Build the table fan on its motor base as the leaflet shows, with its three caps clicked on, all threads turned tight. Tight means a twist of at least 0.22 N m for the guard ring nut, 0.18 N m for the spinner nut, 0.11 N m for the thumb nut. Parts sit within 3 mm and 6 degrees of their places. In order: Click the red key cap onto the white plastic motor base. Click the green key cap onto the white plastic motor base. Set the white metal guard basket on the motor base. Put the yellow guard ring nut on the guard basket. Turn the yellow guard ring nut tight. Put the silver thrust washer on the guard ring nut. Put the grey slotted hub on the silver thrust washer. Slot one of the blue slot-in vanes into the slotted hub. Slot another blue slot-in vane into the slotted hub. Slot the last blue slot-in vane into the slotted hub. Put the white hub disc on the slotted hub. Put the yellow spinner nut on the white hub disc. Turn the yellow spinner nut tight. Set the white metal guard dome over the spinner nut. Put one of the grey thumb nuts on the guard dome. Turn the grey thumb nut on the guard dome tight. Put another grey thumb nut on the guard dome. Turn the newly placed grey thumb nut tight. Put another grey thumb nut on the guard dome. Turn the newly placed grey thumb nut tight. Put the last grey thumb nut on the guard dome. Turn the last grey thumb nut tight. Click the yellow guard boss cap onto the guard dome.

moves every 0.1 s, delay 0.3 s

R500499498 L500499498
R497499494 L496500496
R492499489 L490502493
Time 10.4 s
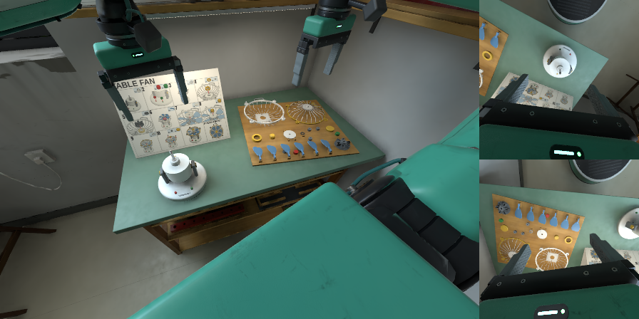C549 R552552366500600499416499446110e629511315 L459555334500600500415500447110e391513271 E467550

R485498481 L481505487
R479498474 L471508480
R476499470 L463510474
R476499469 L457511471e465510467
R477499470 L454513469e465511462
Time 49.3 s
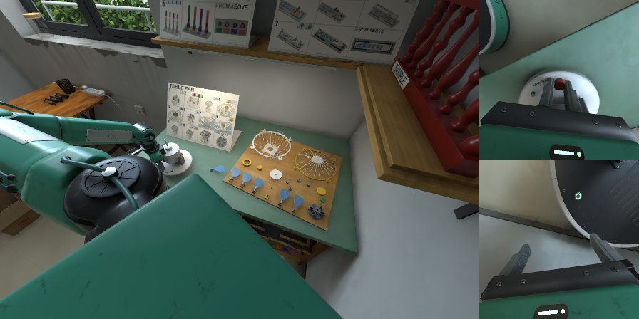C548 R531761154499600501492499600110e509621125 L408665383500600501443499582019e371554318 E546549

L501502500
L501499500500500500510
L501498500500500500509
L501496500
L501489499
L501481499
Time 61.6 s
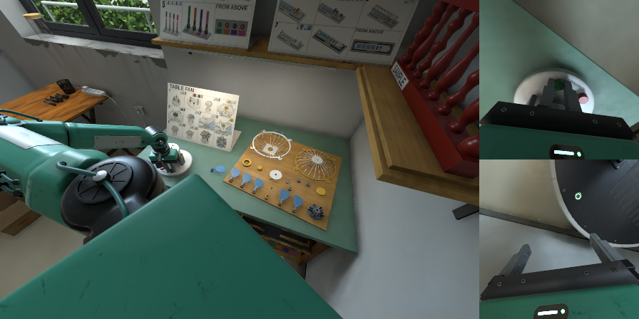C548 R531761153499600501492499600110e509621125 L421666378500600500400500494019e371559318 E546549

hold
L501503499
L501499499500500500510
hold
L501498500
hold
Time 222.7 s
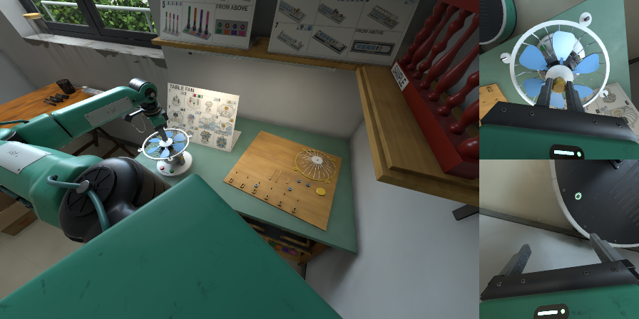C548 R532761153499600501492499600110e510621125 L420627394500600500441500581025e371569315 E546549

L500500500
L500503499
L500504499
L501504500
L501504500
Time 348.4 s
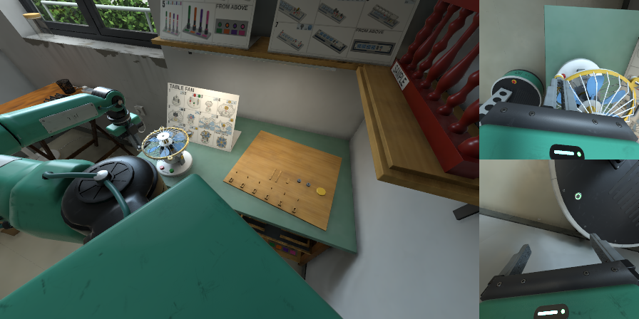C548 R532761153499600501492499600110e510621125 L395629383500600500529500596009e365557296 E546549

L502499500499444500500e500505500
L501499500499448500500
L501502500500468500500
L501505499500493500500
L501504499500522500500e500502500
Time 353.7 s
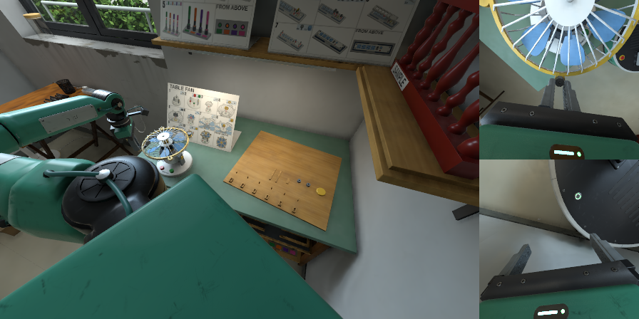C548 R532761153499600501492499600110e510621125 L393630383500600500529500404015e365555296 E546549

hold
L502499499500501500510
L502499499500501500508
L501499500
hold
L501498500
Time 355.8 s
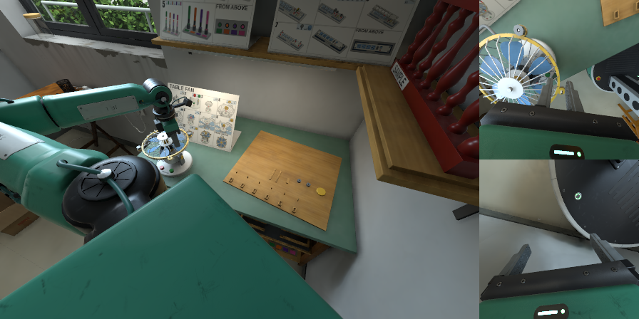C548 R531761153499600501492499600110e510621125 L446622377500600500552500414023e374554324 E546549

L560515494500491499500
L560515494500492499500
L560515494500492500503
L560516494500491500500
L560515494501491499500
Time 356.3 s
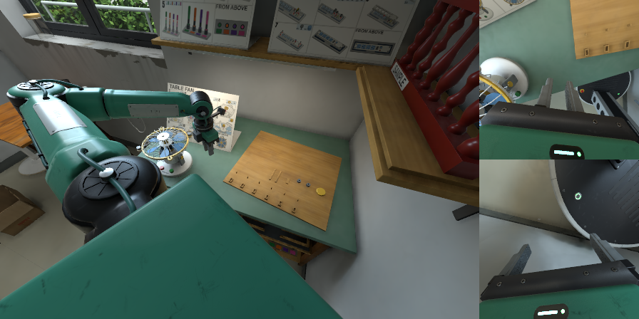C548 R531761153499600501492499600110e510621125 L478631374500600500565500424023e394557351 E546549

L560515493501492499500
L559515493500492500500e557509529
L559515494500491500500e560509525
L560515494500491499500e561510520
L560515493500492499500
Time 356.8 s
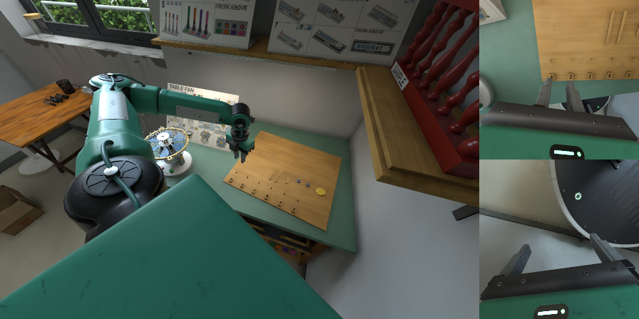C548 R531761153499600501492499600110e509621125 L510640371500600500576500436026e424563370 E546549

L559514493501492500500
L558515493501491500500
L558515494500491499500
L558515494500492499500
L556514494501492499500e557511494
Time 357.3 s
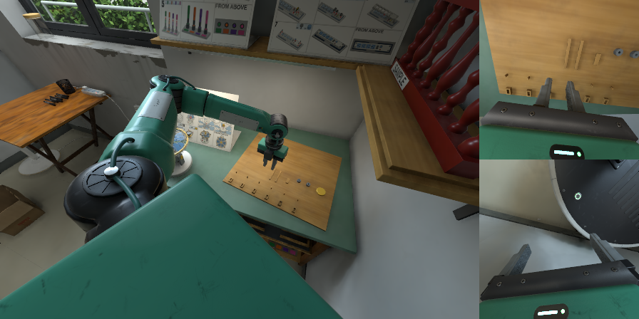C548 R531761153499600501492499600110e509621124 L543649368499600500586500449026e457569378 E546549

L547515494501493500500
L535516496501495500500
L519516498500497499500
L507513500
L501508500
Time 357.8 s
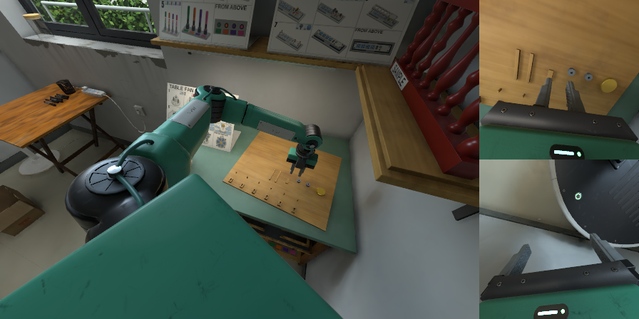C548 R531761153498600501492499600110e509621124 L571658365499600500592501462026e484576374 E546549

hold
hold
hold
hold
L499499500
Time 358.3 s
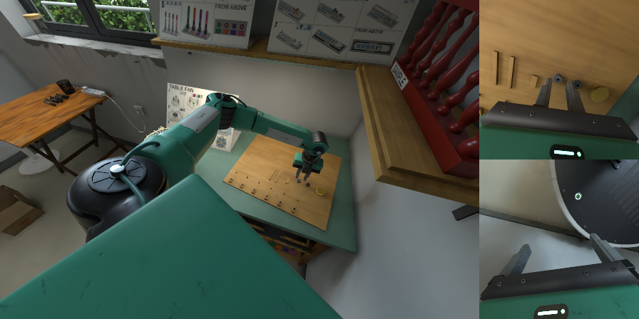C548 R531761153498600501492499600110e509621125 L575663365500600500593500464026e486579373 E546549

L497499499
hold
L498499499
hold
hold
L500501499500494500500
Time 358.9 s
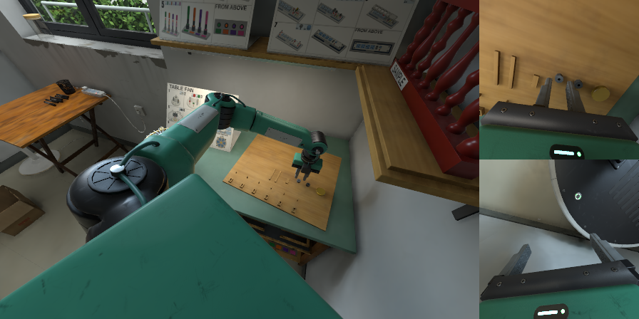C548 R531761153499600501492499600110e509621124 L574663365500600500593500464026e486578374 E546549

L500505499500487500500
L499508499501484500500
L499509499501484500500
L499510499500490500500
L499509500
L499505500
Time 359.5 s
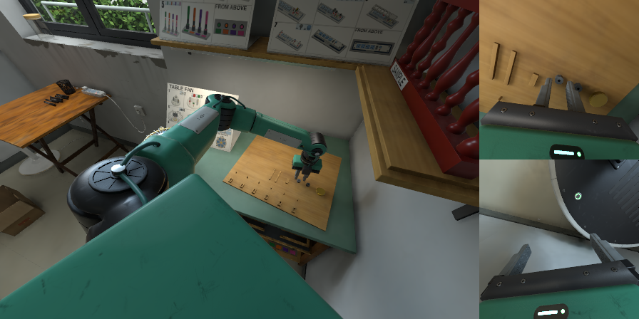C548 R531761153498600501492499600110e509621124 L574665364500600500598500481026e486581373 E546549

hold
hold
L500499499500500500474
hold
hold
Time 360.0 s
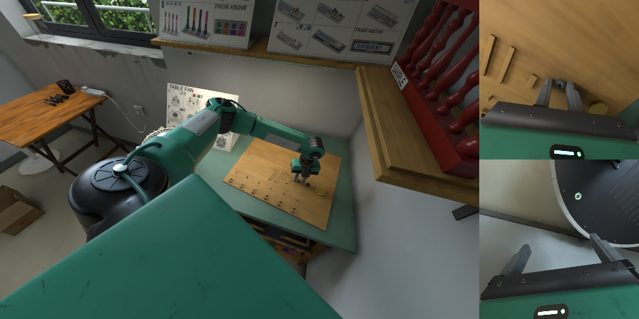C548 R531761153498600501492499600110e509621124 L574669364500600500599500487026e486582372 E546549

hold
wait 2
L499491499
L497482500
L488473500500498500500
L476469500500496500500
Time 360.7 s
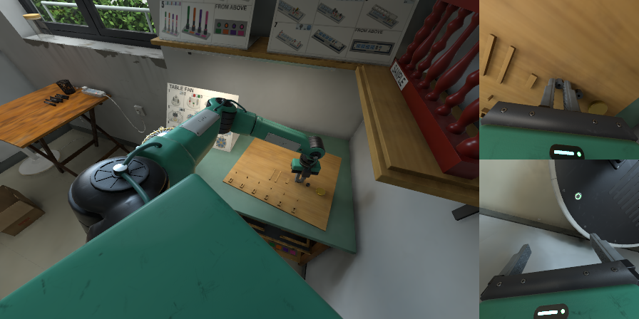C548 R531761153498600501492499600110e509621124 L574669364500600500599500487015e486582373 E546549

L459472500500494500500
L446478501500492500500e447482509
L440483501500491501500
L439483501500491501500
L440483501499491501500
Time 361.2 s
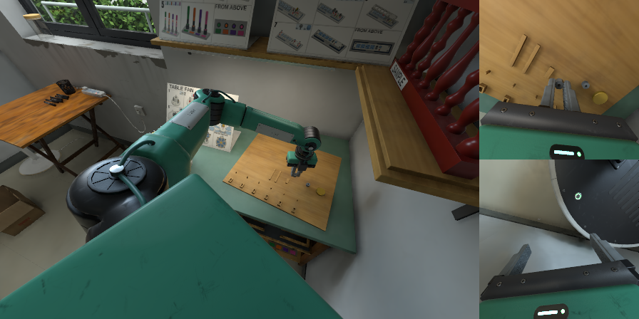C548 R531761153498600501492499600110e509621124 L561655365501600500600499494015e468574377 E546549

L439483501499491501500
L439483501500490501500
L439483501500490500500
L439483500500491500500
L440483500500491501500
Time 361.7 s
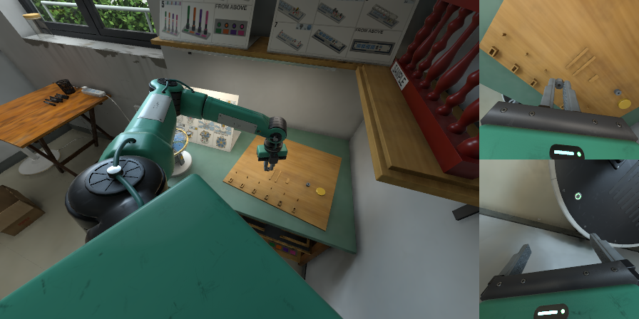C548 R531761153499600501492499600110e509621124 L529646366500600500599500511015e435567374 E546549

L440483501500491501500
L440483501499491501500
L440483500499491501500
L440483500500491500500
L441483501500491500500e452488450
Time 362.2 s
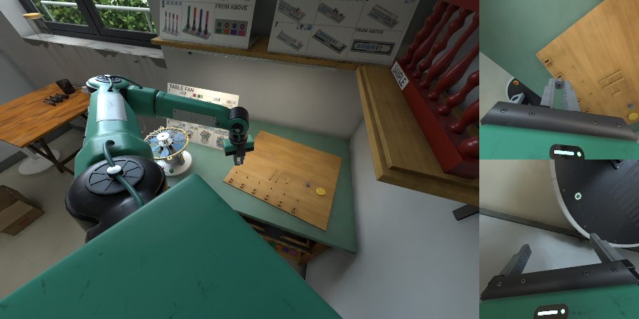C548 R531761153499600501492499600110e509621124 L496637367500600500596500528015e403559358 E546549

L441483501500491501500e457492447
L441483501500490501500
L441484500500490501500
L442484500500491501500
L445485501500492500500e478495447
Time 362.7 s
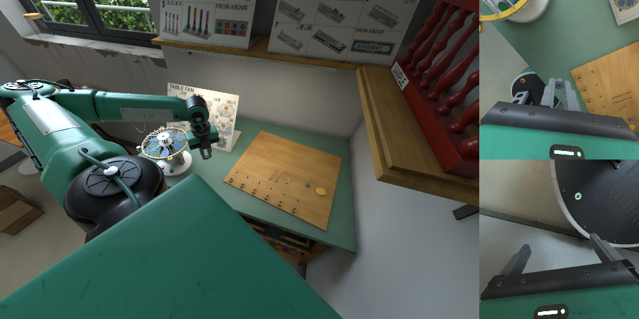C548 R531761153499600501492499600110e510621125 L464628368500600500589500545015e378553330 E546549

L453492501500493500500e486498459
L464499501500494501500e490498470
L480507502
L493512501
L499508500500500500500
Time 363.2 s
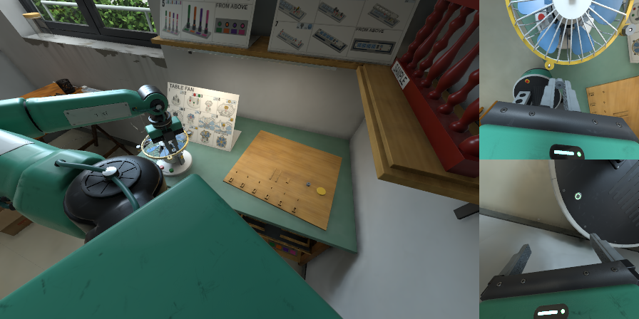C548 R532761153499600501492499600110e510621125 L435622369501600500581500558015e368550306 E546549

hold
hold
hold
hold
L502500500
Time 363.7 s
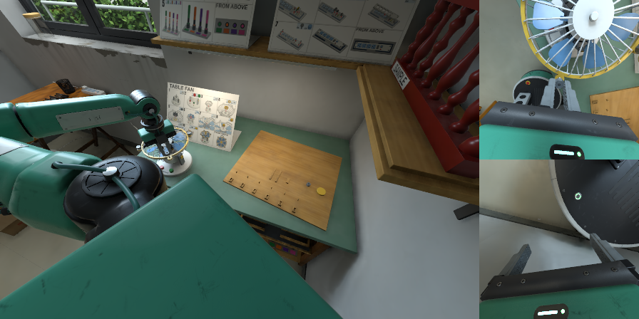C548 R531761153499600501492499600110e510621124 L431625369500600500580500559015e367549305 E546549

L502501500
L503502500
L503503500
L502505499
L501505499
L501504500
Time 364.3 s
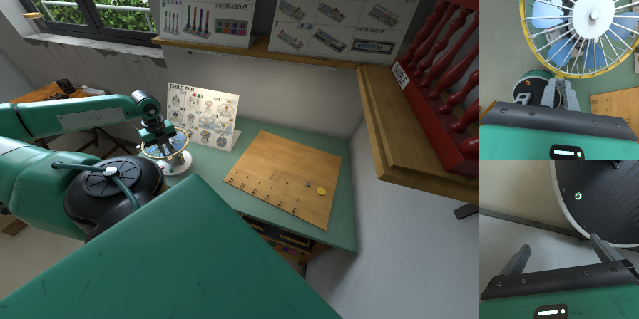C548 R532761153499600501492499600110e510621124 L432626369500600500580500559015e368549306 E546549

L501504500
L501505500
L502504500
L501499500
hold
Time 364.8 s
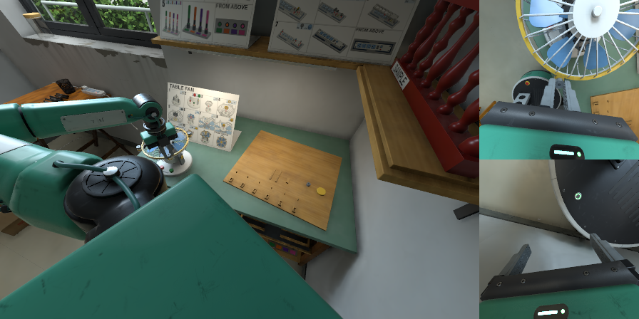C548 R531761153499600501492499600110e510621124 L432629369500600500580500559015e368549306 E546549

hold
hold
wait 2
L502499500500500500510
L502499500500500500507
hold
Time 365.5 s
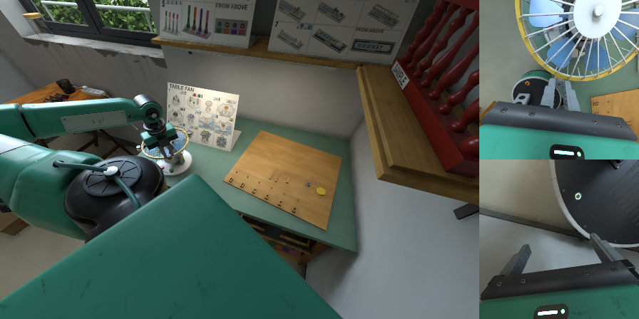C548 R531761153499600501492499600110e509621124 L431629369500600500580500559015e368549306 E546549

hold
hold
L501496500
L501493500
L501494499
L501496500500500501487
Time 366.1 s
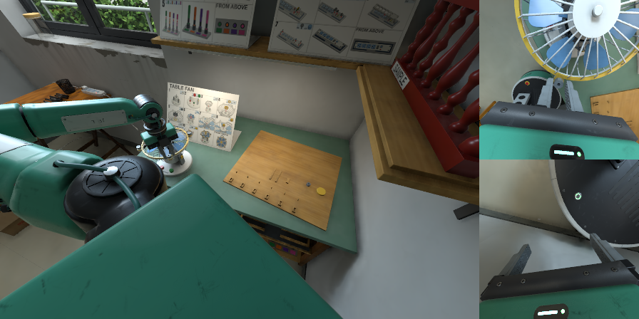C548 R531761153499600501492499600110e510621124 L432628369500600500580500559022e368549306 E546549

hold
hold
hold
L501500499
L501503499
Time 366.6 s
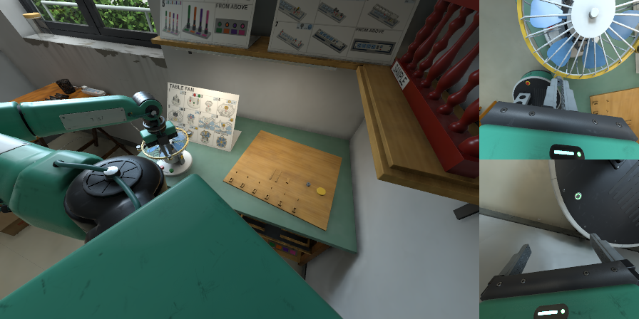C548 R531761153499600501492499600110e510621124 L432627369500600500580500559009e368548306 E546549

L501507500500502500500
L501506500500522500500
L501503500500545500500e499499499
L501503500500557500500
L501503501500560500500e500498500
L501503501500560500500
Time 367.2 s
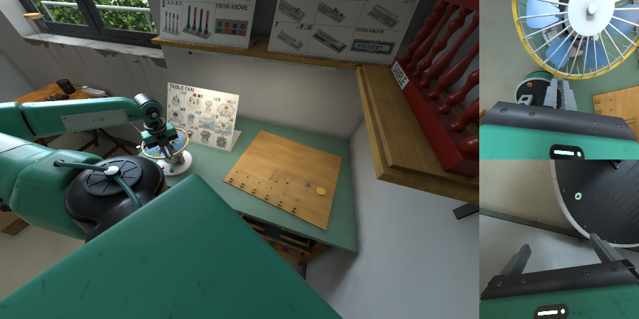C548 R531761154499600501492499600110e509621125 L432628370500600500592500540009e368548307 E546549

L501503501500560500500e501499502
L501503501500560500500
L502503501500560500500e501498502
L502503501500560500500
L502503501500560500500e501499502
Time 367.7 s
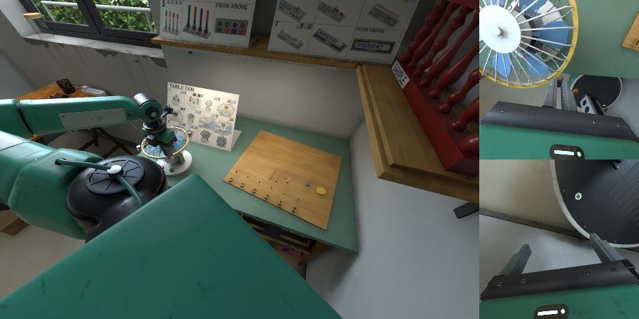C548 R531761154499600501492499600110e510621125 L431629369500600500577500437009e368546307 E546549

L502503501500560500500
L501503501500560500500e500499500
L501503501500560500500
L501503501500559500500e501499502
L501503501500560500500
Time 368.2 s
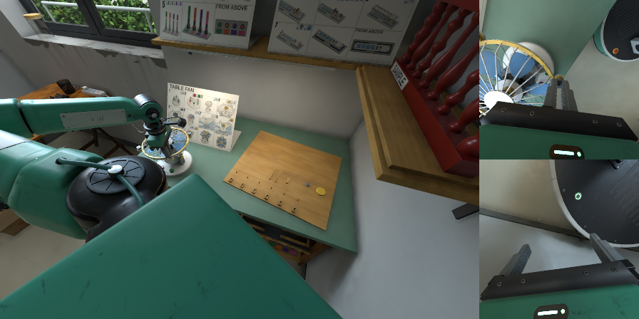C548 R531761153499600501492499600110e509621125 L432629369500600500477500403009e368545308 E546549

L501503501500560500500e501499502
L501503501500560500500
L502503501500560500500e500500501
L502503501500560500500
L502503501500557500500e500499501
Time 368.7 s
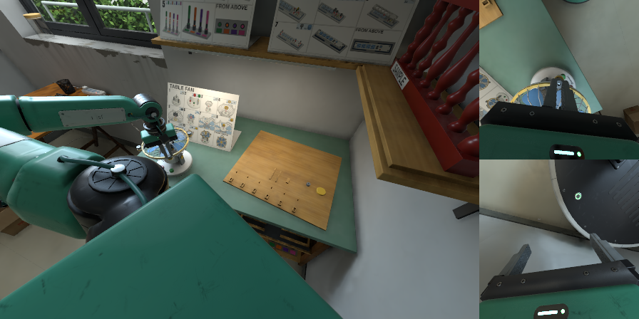C548 R531761154499600501492499600110e509621125 L431628369500600500403500476009e369543308 E546549

L502503501500538500500
L502503501500515500500
hold
hold
L503500501
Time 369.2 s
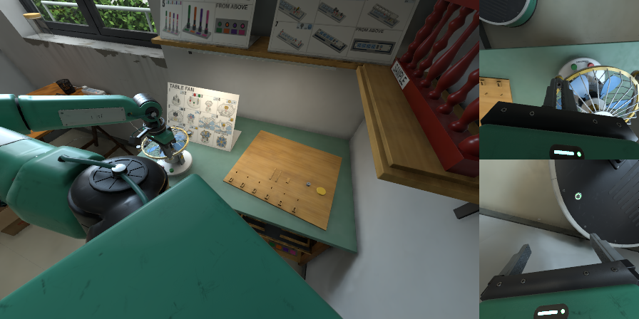C548 R531760153499600501492499600110e509620125 L431628369500600500420500560009e369542308 E546549

L503497501500497500500
L502497501500477500500
L501497500500456500500e499502499
L501498499500446500500
L501499499500445500500e498503497
L501500499500444500500
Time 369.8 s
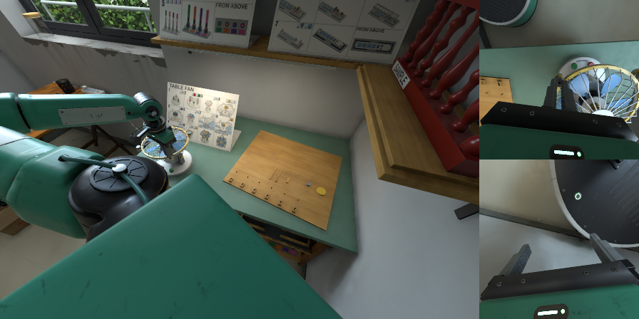C548 R531760153499600501492499600110e509620124 L432628369500600499409500541009e369542308 E546549

L501500500500444500500e498503497
L501499500500445500500
L501499500500444500500e500502500
L501499500500444500500
L501500500501445500500e499504498
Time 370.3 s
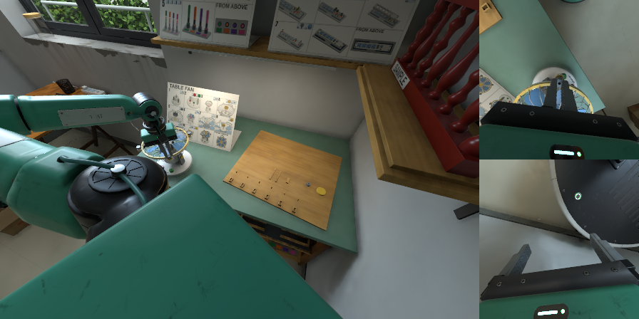C548 R531760153499600501492499600110e509620124 L432627369501600500418500442009e369543307 E546549

L501500499500444500500
L501499499500444500500e501503501
L501499500500445500500
L502499500500445500500e499503499
L501499500500444500500
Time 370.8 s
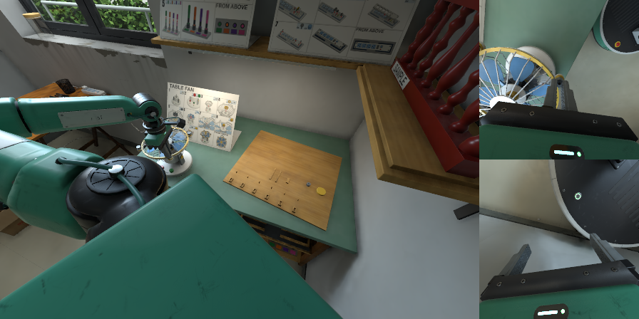C548 R532760153499600501492499600110e510621124 L432628369501600500510500400009e368545307 E546549

L501499500500444500500e500503500
L501499500500444500500
L501500500500444501500e499504500
L501500499500444501500
L501499499500445500500e500503500
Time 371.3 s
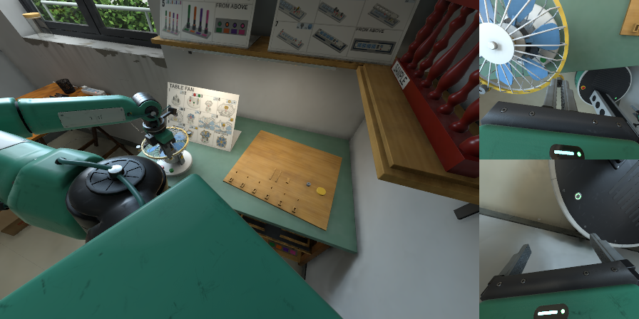C548 R531760153499600501492499600110e509620124 L432627369501600500591499458009e368545307 E546549

L501499499500445500500
L501499500500444500500e500504500
L501500500500444500500
L501499500500444500500e500504500
L501499499500444500500
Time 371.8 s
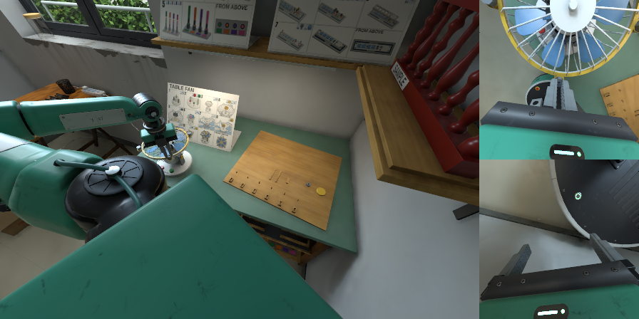C548 R532761153499600501492499600110e510621124 L432628369500600500582500557009e368548307 E546549

L501500500500444500500e500504500
L501500500500445501500
L501499500500449500500e501504501
L501502499500468500500
L501505499500492500500
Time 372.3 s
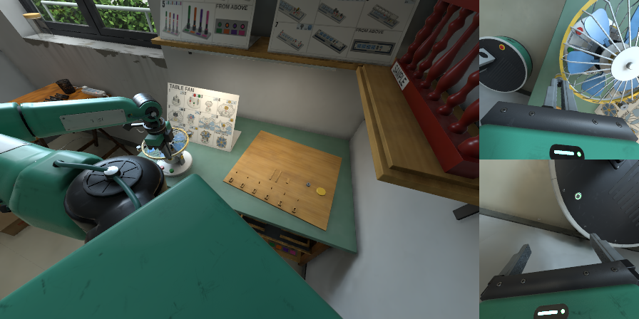C548 R531761153499600501492499600110e510621124 L432628369500600500491500600009e368549306 E546549

L501504500500521500500
L501503500499544500497e501498503
L501503500499554501500e501501503
L501503500500557500504
L501503499500558500500e501497501
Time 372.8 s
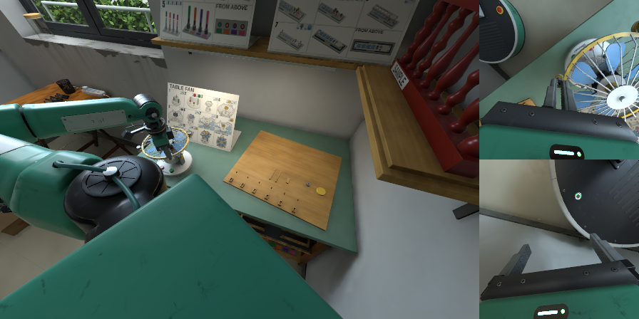C548 R531761154499600501492499600110e510621125 L431629370500600500475500597009e368549307 E546549

L501503499500557500500
L501503500500557500500e500498500
L501503500500557501500
L501503500500556501500e501497503
L501503500500556500500e500498500
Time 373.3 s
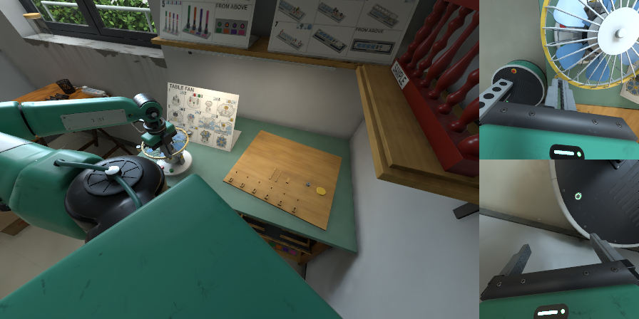C548 R531760153499600501492499600110e509621125 L432628370500600500571500570007e368547307 E546549

L501503500500557500500
L501503500500557500500e500499500
L501503501500557500500
L501503501500556500500e500498501
L501503501500557500500
